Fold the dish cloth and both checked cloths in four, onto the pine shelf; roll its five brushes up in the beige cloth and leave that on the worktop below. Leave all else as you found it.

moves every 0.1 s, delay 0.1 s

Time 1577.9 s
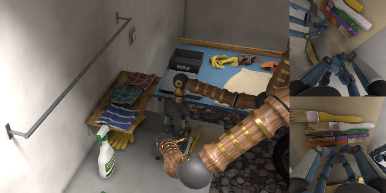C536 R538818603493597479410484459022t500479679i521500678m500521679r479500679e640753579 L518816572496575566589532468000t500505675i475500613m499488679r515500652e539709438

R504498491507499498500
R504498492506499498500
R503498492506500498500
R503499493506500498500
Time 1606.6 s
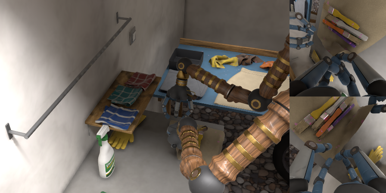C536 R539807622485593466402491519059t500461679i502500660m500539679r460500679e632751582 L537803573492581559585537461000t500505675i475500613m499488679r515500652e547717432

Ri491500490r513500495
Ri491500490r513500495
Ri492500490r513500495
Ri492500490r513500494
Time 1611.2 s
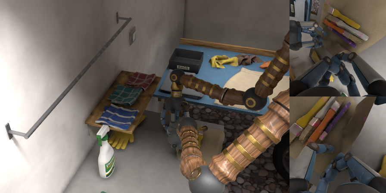C536 R537821614494591459405507529044t500470675i475500613m500535679r515500652e626749582 L537803573492581559585537461000t500505675i475500613m499488679r515500652e547717432

R503499500
R504500500
R505500500
R506499500
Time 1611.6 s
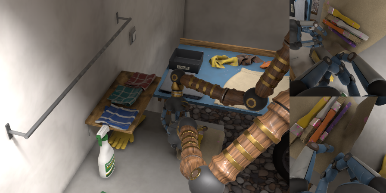C536 R538821614494591459405507529044t500470675i475500613m500535679r515500652e627749582 L537803573492581559585537461000t500505675i475500613m499488679r515500652e547717432

R506499500
R506500501
R506500503501500500500
R506499504
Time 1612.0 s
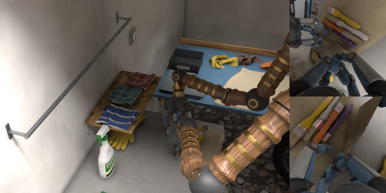C536 R540821614494591459405507529044t500470675i475500613m501535679r515500652e629750582 L537803573492581559585537461000t500505675i475500613m499488679r515500652e547717432

R506499504502501501500m499500500
R506499505502501501500
R506498505502500501500
R505498506502500501500
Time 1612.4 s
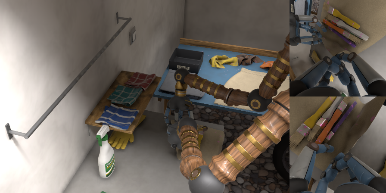C536 R542821616493592461405505530044t500470675i475500613m500535679r515500652e632751582 L537803573492581559585537461000t500505675i475500613m499488679r515500652e547717432

R505499505
R505499505501501500500
R504499506502501500500
R504499505
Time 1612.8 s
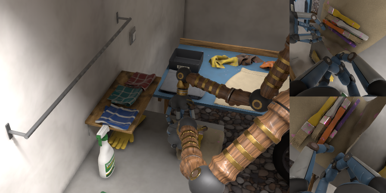C536 R544821619492593464405504531044t500470675i475500613m500535679r515500652e634751582 L537803573492581559585537461000t500505675i475500613m499488679r515500652e547717432

R504499504501500501500
R504499505501500501500
R504499504
R503499504501501500500
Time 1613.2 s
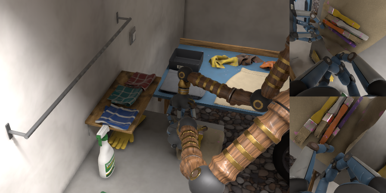C536 R545821621491593466405503531044t500470675i475500613m500535679r515500652e635752582 L537803573492581559585537461000t500505675i475500613m499488679r515500652e547717432

R503499503
R503499502501500501500
R502499501
hold
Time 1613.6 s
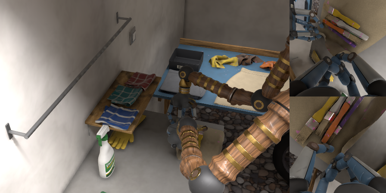C536 R546820623490594467405502532044t500470675i475500613m500535679r515500652e636752583 L537803573492581559585537461000t500505675i475500613m499488679r515500652e547717432

hold
hold
R501499500
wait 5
L500500499
L499501498
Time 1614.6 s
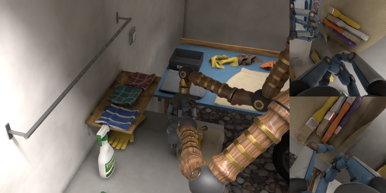C536 R546820623490594467405501532044t500470675i475500613m500535679r515500652e636752583 L537803573492581559585537461000t500505675i475500613m499488679r515500652e547717432

R500499500 L498502497
L497502497
L497502497
L497503497
